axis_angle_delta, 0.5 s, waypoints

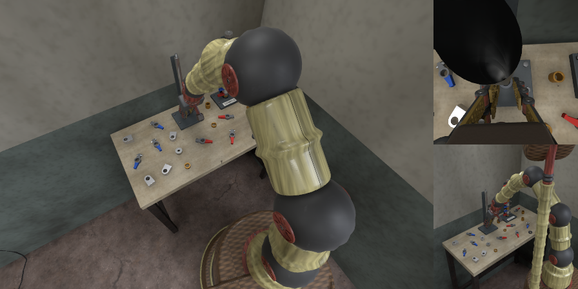R 680 149 768, 41 13 -90, 29 -96 -1, 27. Base. Camera 43 176 1501, 51 -13 -85, -25 -97 0

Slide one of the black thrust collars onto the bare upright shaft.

position: 0.2 -0.1 -0.4; rotation: -0.01 -0.22 -0.98 0.6; gripper: 4.0
base: 0.0 0.0 0.0
